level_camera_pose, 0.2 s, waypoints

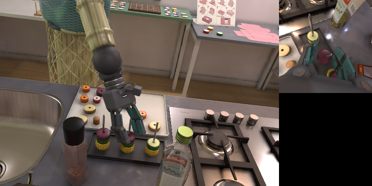R 31 511 527, 39 82 -42, -72 -1 -69, 54. Base. Camera 592, 6 56 82, 99 -11 0
R508628382539582458428499431054 B500500500

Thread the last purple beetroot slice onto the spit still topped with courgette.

R505626388539582459428500431054
